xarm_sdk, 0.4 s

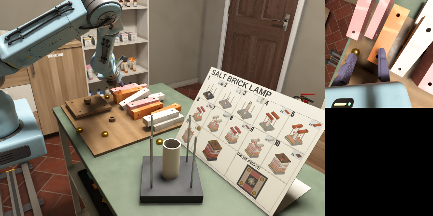R 571 156 106, 53 38 -76, 59 -81 1, 49. Base. Camera 119 -842 544, 51 73 -46, 83 -56 2
arm.set_servo_cartesian([571.0, 156.2, 105.8, 179.6, -40.8, 36.5])
arm.set_gripper_position(574)
base.move(0.0, 0.0, 0.0)

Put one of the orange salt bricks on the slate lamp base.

arm.set_servo_cartesian([571.7, 148.1, 102.1, 179.1, -45.9, 20.7])
base.move(0.0, -0.1, 0.0)
